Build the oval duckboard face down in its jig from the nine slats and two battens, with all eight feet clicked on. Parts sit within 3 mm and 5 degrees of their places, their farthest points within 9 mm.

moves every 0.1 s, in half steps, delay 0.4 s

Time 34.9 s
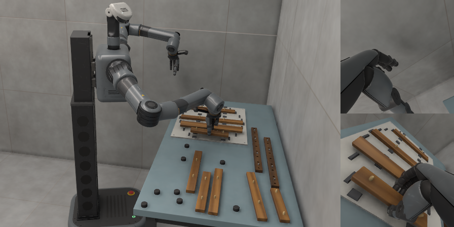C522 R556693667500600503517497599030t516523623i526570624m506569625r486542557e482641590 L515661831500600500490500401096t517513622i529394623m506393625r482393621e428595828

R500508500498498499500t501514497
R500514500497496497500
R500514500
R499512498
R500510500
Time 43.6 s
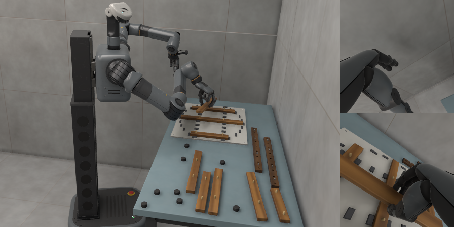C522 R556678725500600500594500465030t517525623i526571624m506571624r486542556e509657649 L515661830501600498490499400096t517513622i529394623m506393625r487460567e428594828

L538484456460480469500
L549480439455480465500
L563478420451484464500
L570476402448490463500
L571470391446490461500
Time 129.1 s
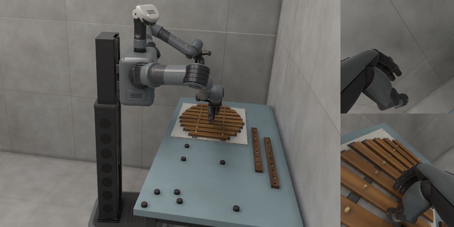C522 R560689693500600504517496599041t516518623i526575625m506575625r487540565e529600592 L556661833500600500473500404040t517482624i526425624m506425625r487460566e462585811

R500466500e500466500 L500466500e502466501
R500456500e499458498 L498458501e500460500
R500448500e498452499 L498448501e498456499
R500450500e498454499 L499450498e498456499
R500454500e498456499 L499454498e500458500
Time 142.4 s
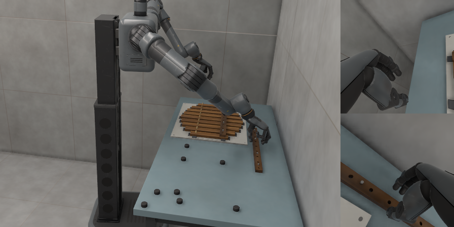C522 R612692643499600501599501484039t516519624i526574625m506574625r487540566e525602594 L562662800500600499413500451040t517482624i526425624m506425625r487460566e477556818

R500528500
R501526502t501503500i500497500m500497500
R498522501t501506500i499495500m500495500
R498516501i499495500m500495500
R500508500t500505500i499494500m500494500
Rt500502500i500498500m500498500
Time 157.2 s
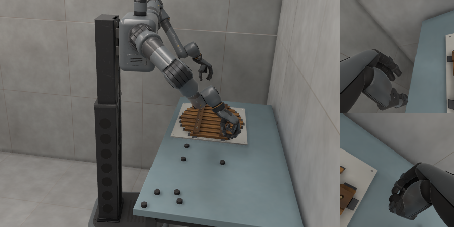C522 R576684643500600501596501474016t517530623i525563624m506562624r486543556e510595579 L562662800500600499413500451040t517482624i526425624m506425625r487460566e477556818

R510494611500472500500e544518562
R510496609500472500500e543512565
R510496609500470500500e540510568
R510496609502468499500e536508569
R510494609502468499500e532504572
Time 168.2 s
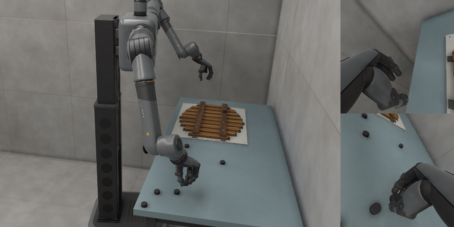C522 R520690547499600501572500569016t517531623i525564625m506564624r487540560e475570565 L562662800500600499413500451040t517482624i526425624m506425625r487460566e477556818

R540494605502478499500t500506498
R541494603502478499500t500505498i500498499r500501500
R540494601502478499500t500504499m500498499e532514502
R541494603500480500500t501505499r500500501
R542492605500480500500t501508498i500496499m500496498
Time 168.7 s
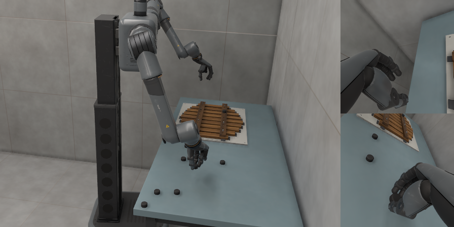C522 R531688575499600501554500584016t517531624i525564625m506564624r487542557e476566565 L562662800500600499413500451040t517482624i526425624m506425625r487460566e477556818

R539494603500480500500t501510498
R539494603502482499500r500500499
R539494603502482501500i500496499m500496499
R541494603500482500500t501508498r500501499 L500500500
R541494603500484500500
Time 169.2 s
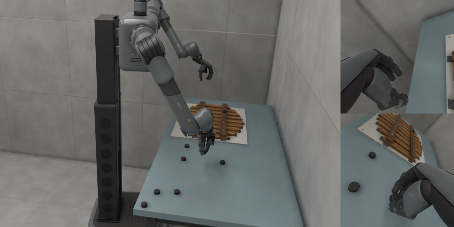C522 R542686603499600500535500594017t517531623i525564624m506564624r487542557e484570566 L562662800500600499413500451040t517482624i526425624m506425625r487460566e477556818

R540494605500484500500t500506498m500496499
R542494605500484500500i500497499
R542494605502484499500t500505499m500497499
R539494603502486499500e579510553
R539494603500486500500t501506499e580510563
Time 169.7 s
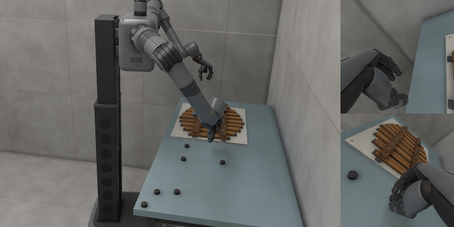C522 R553685632499600500519500598016t517532623i525564624m506564624r486543556e501577570 L562662800500600500413500451040t517482624i526425624m506425625r487460566e478556818

R540494605500486500500e573512567
R540494605500488500500
R539496601500488500500
R540496601501490498500
R537502598501490498500r500499501
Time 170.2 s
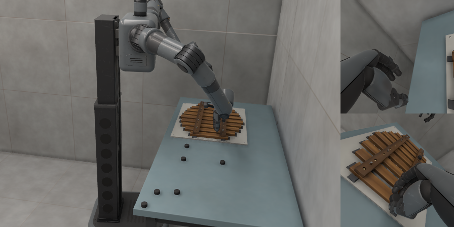C522 R564684660498600500504500600017t517531624i525564624m506564624r486543556e522581584 L562662800500600500413500451040t517482624i526425624m506425625r487460566e477556818

R533510588500492500500t500505499i500498500
R522518558500496500500
R512520528501498498500
R504514507m500498499
Rt500504498r500500501
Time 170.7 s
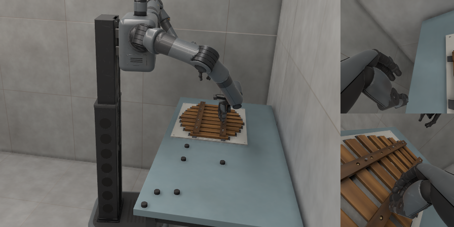C522 R574683688499600500493500600016t517531624i525564624m506564624r486543557e538586605 L562662800500600499413500451040t517482624i526425624m506425625r487460566e477556818

R499502498500500500500
Rt500503499r500500502
R498500501t501506499i500497499m500497499
Rt501509498i500496499m500495499r500500499
R499500498t501510498i500496499
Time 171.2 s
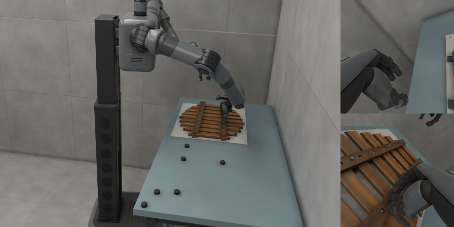C522 R578687696499600500490500600017t517531624i525564624m506564624r487542558e541590614 L562662800500600499413500451040t517482624i526425624m506425625r487460566e477556818

R499504498i500495499
R499508498t501508498i500496499r500501499
R499510498t501507498m500496498
R500508500t501505498i500497499m500497498
R498508501t501504499
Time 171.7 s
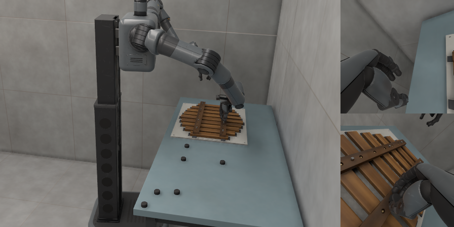C522 R578687696499600500490500600016t517531623i525564624m506563625r487542558e541590614 L562662800500600499413500451040t517482624i526425624m506425625r487460566e477556818

R498508501t500503499i500498499m500498499r500499500
R500506500t500502500i500499500m500499500r500499500
Rt500501500i500501500m500501500r500501500
Rt500499500i500502500m500502500r500501500
R499494498t500499500i500502500m500502500
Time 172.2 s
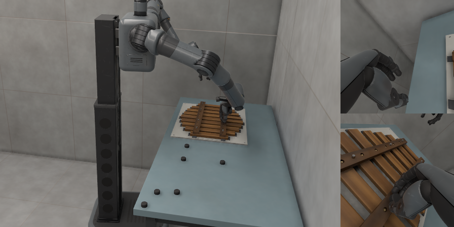C522 R577689696499600500490500600016t517531623i525564624m506563624r486543557e540592614 L562662800500600499413500451040t517482624i526425624m506425625r487460566e477556818

R499484498t500498500i500503500m500503500
R499478502t500494500i500505500m500505500r500499501
R498482515r500498505
R501488525r500497507
R498496532r500498507
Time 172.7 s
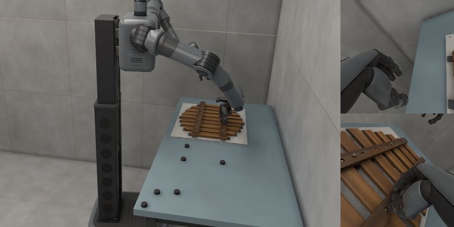C522 R577690696499600500490500600020t517529624i525566624m506565624r486543557e540593614 L562662800500600499413500451040t517482624i526425624m506425625r487460566e477556818

R498500532r500499505
R501508518
R500516506
R500520500r500500501
R499524498
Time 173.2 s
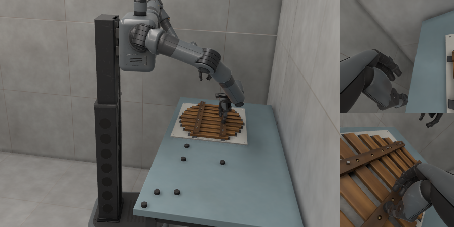C522 R577686700499600500490500600030t517523624i526570624m506570624r487540564e542590617 L562662800500600499413500451040t517482624i526425624m506425625r487460566e477556818

R499526498
hold
R499524496
hold
R499520496t499502500
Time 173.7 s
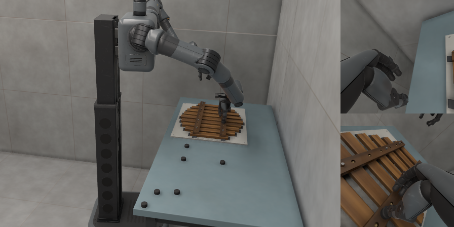C522 R577687703499600499490501600031t517523623i526570624m506570624r487540567e542591620 L561662800500600499413500451040t517482624i526425624m506425625r487460566e478556818

R497496497502500499500
R495474491t498502501
R482464466502498501500t500500501
R463470434
R450486410502496499500
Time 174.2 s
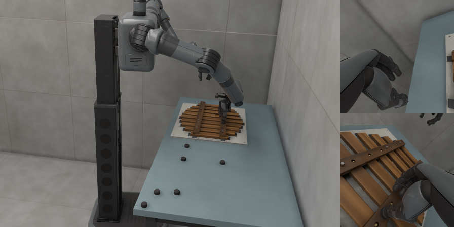C522 R577688703499600498491502600031t517522623i526570624m506570624r487540567e542591620 L562662800500600499413500451040t517482624i526425624m506425625r487460566e478557818

R447498399502494499500 L499498496
R447504399
R448506402501496502500
R448506404501494502500
R448506404501494502500 L499500502
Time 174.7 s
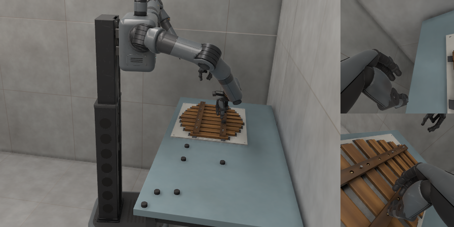C522 R571682690500600499489501599030t517523624i526570624m506570624r487540567e539583606 L562662800500600499413500451040t517482624i526425624m506425625r487460566e477556818

R448504402498496501500
R447506400498496501500
R448506402501494502500
R448506402501494502500
R448506404500496500500
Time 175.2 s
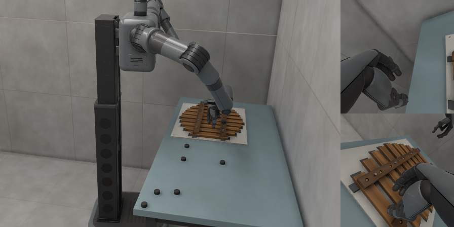C522 R556683664499600500484499599030t517523624i526570624m506570624r487540567e523580585 L562662800500600499413499451040t517482624i526425624m506425625r487460566e478557818

R448506402498496501500
R447506400499494502500
R448508402
R447508400500496500500
R447508400500494500500
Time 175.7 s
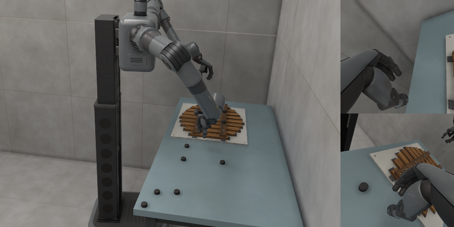C522 R542684637499600501480499598030t517523624i526570624m506570624r487540567e504575572 L562662800500600499413499451040t517482624i526425624m506425625r487460566e477556818

R448508402
R448508404498496501500
R448508402498494501500
R447508400
R447508400500496500500
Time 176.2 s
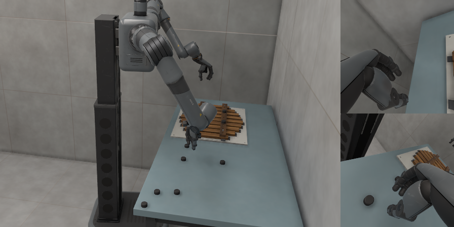C522 R528686610499600501476499597030t517523624i526570624m506570624r487540567e488569567 L562662800500600499413500451040t517482624i526425624m506425625r487460566e477556818

R448508402500494500500
R448508404
R450508404498496501500
R448508404498494501500e502510499
R448508404e510516499
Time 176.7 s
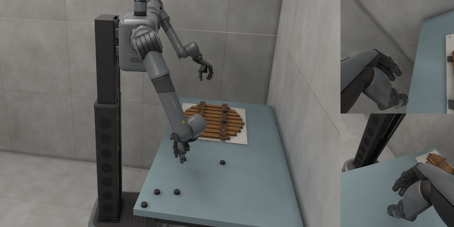C522 R514688583499600501472498596030t517523624i526570624m506570624r487540567e480566566 L562662800500600499413500451040t517482624i526425624m506425625r487460566e477557818

R453508407498496501500e508526498
R456510415498496501500
R466512439498496501500
R480512466
R492508486
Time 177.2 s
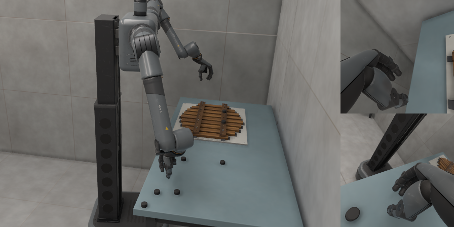C522 R499690556499600501468498595030t517523624i526570624m506570624r487540567e480569565 L562662800500600499413500451040t517482624i526425624m506425625r487460566e477557818

hold
hold
R500500500500500500500
R500500500
R500502500
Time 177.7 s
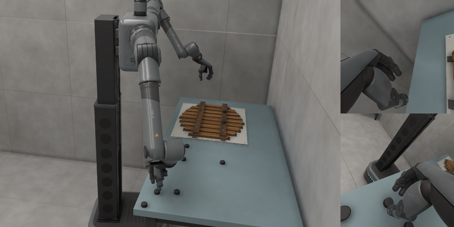C522 R492693542499600501466499594030t517523624i526570624m506570624r487540567e481576565 L562662800500600499413500451040t517482624i526425624m506425625r487460566e477557818

R500512500
R501522502
R501526502
R500526500t500505499i500499500m500498500
R498522501t500507499i500496500m500496500
R500516500m500496500
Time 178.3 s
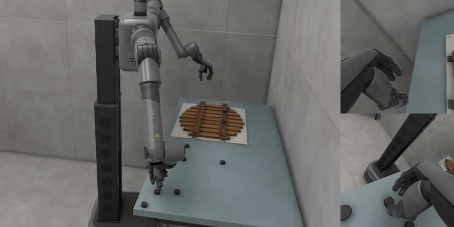C522 R492694542499600501466499594030t517523624i526570624m506570624r487540567e481577565 L562662800500600499413500451040t517482624i526425624m506425625r487460566e477557818

R500508500t500504500m500496500 L498500501
Ri500497500m500496500
Ri500497500
R500500500i500497500
R501488502t501508498m500497499r500500499
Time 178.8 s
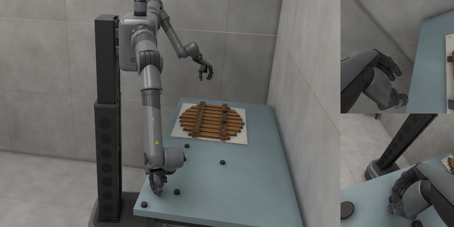C522 R492700542499600501466499594022t517529623i525568624m506567624r487540567e482583566 L562662800500600499413500451040t517482624i526425624m506425625r487460566e477557818

R502472508t502516495i500495498m500494497r500500497
R512458530500496500500t502517495i500494498m500493497
R523452560500492500500t501513496r500500497
R530462585500490500500t501511497r500500497
R536480598502490501500m500494498r500500497
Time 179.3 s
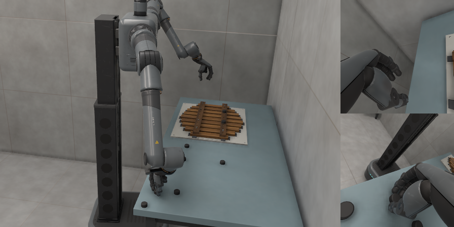C522 R492699542499600501466499594018t517530624i525564624m506564625r487540567e482581565 L562662800500600499413500451040t517482624i526425624m506425625r487460566e477556818

R537490604502490501500t501510497i500494499r500500497
R537492604502488499500i500495499r500500497
R539492603502488499500t500509498
R539492603500488500500m500495499r500501497
R537492604500488500500t500508498i500496499
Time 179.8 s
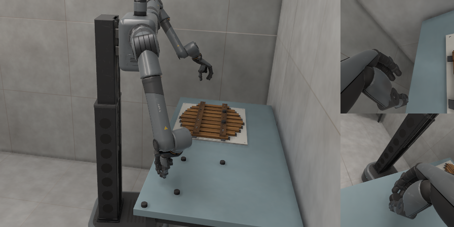C522 R498690559499600500459499591015t517532623i525565624m506563624r487540562e479567565 L562662800500600499413500451040t517482624i526425624m506425625r487460566e477556818

R538492606502490499500t501508498m500496499
R537492604502490501500t501506498i500497499r500501499e534512503
R535494604501488502500m500497498r500502499e543516505
R539494603500488500500t500505499i500498500r500501500e548520507
R537494604502488499500m500497499e553522510
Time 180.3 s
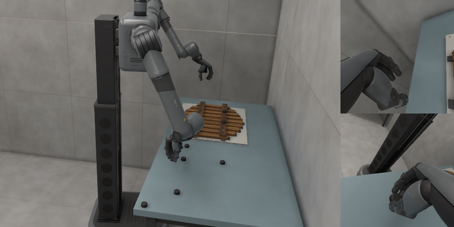C522 R508687588499600500449499586016t516532623i525565624m506564625r487541558e481565566 L562662800500600499413500451040t517482624i526425624m506425625r487460566e477556818

R537492604502488499500t501508498i500497499m500496499
R537494604500490500500
R537494604500490500500i500496499
R537494604502488499500t501506498
R537494604502488499500
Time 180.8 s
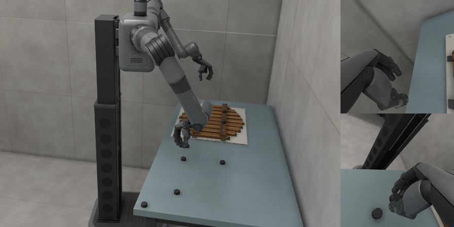C522 R519685616499600500439499580017t516531623i525565625m506564624r486543557e493570568 L562662800500600499413500451040t517482624i526425624m506425625r487460566e477556818

R537494604500488500500
R537496604500488500500e579522561
R537496604500488500500t500508498e575524568
R535500596500490500500e562526568
R531506589502492499500m500495498r500500499
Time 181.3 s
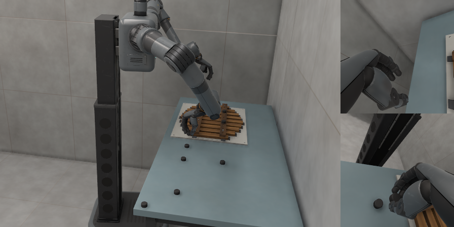C522 R529684645499600500431499572016t517531623i525565624m506564625r486542557e512579576 L562662800500600499413500451040t517482624i526425624m506425625r487460566e477556818

R520514559502494499500
R510520528
R503514510 L499498498
hold
hold
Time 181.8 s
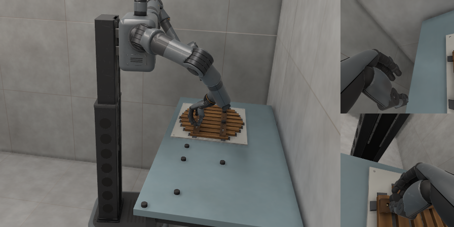C522 R538684672498600499424499565016t516531623i525564624m506563624r486542557e531587594 L562662800500600499413500451040t517482624i526425624m506425625r487460566e477556818

hold
R502504499
R503508497
R501510498
R499510498
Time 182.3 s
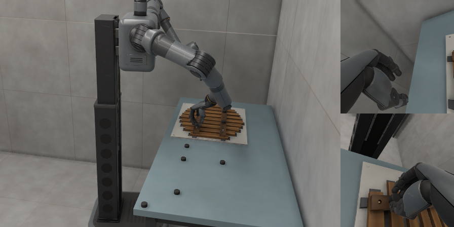C522 R540687676499600500423499564016t516531623i525564624m506563624r486542556e533589598 L562662800500600499413500451040t517482624i526425624m506425625r487460566e477556818

R500510500
R500508500t501506499i500497499m500497499
R500506500t500502500i500499500m500499500
Rt500499500i500501500m500501500
R500498500i500502500m500501500
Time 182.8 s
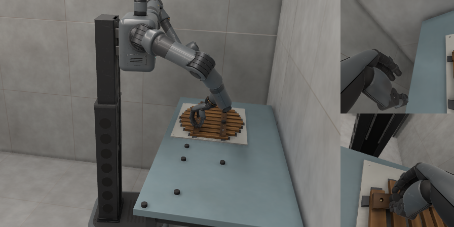C522 R540689675499600500423499564016t516531623i525564624m506563624r486542556e533591599 L562662800500600499413500451040t517482624i526425624m506425625r487460566e477556818

R500494500t500498500i500502500m500502500
R500486500t500498500i500503500m500503500
R496478501t500495500i500505500m500505500r500499502
R488480510t500495500i500504500r500499505
R482488517t501496500m500503500r500500506
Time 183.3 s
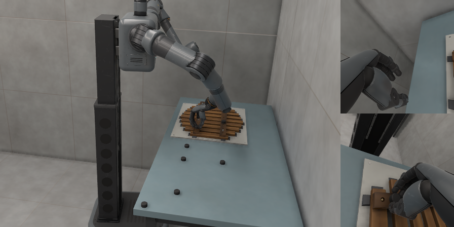C522 R540690675499600500423499564019t516530623i525565624m506565625r486542556e533591599 L562662800500600499413500451040t517482624i526425624m506425625r487460566e477556818

R477496521r500499505
R477502521r500499505
R485510514t500499500r500499504
R495516505r500499503
R500520500r500500502
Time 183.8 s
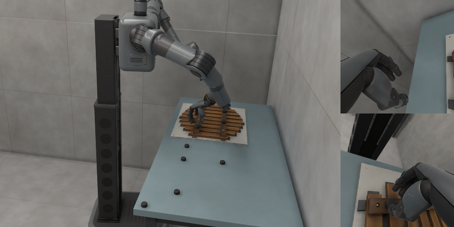C522 R538686677499600500423499564029t516524623i526570625m506570625r487541560e533589599 L562662800500600499413500451040t517482624i526425624m506425625r487460566e477556818

R499526498
hold
R501524496
Rt498500501
hold
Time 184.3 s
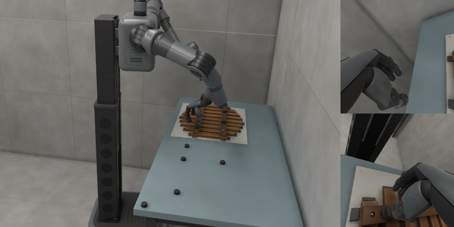C522 R535687680499600499423500564031t518523623i526571625m506570625r487540566e534590600 L562662800500600499413500451040t517482624i526425624m506425625r487460566e478556818

R499520496502498501500
R499500498
R498478494501500502500t498499501
R496468470t499499501
R487472439502500501500t501500500
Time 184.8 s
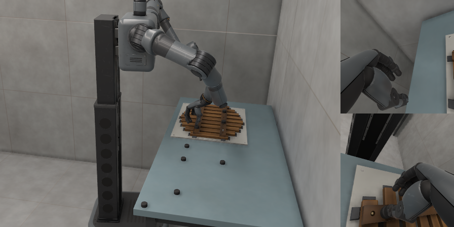C522 R535687680500600498423502564030t518524623i526571625m506570625r487540567e534590601 L562662800500600499413500451040t517482624i526425624m506425625r487460566e478556818

R481488416
R479500402502500501500 L499498496
R480508398
R481512402
R481512403
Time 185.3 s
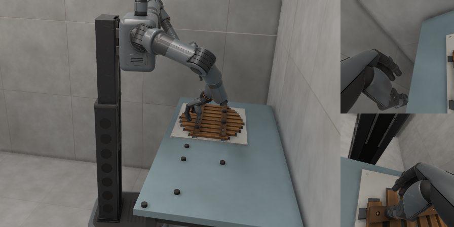C522 R534682674500600498423501564031t516523624i526571625m506570625r487540567e531585594 L562662800500600499413499451040t517482624i526425624m506425625r487460566e477556818

R480512404 L499500502
R479512402e452476468
R480514400
R481516402501498502500
R480516404 L500502500
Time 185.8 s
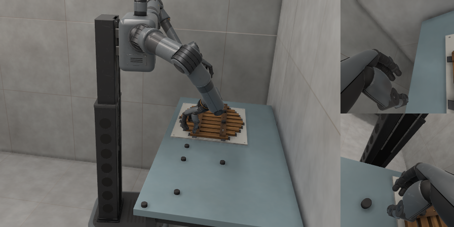C522 R528684647500600500423500564031t517523624i526571625m506570625r487540567e515580578 L562662800500600499413499451040t517482624i526425624m506425625r487460566e478557818

R481518410498500501500
R484518419
R489518447
R494516471
R499510488
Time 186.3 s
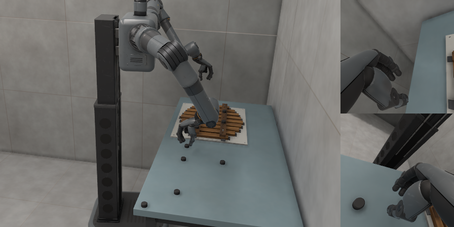C522 R523688620499600501423499563031t517523624i526571625m506570625r487540567e502575571 L562662800500600499413500451040t517482624i526425624m506425625r487460566e477556818

hold
hold
hold
R501512502
R501524502
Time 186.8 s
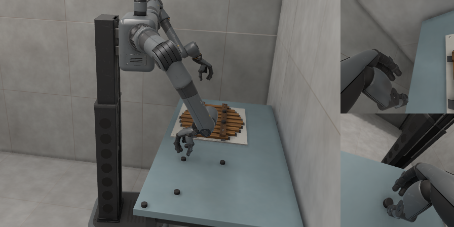C522 R520692607499600500423499564031t517523624i526571625m506570625r487540567e498575569 L562662800500600499413500451040t517482624i526425624m506425625r487460566e478556818

R501528502
R500526500t500504500i500498500m500497500
R498522501t500506500i500495500m500495500
R498516501m500495500
R500508500t500505500i500495500m500495500
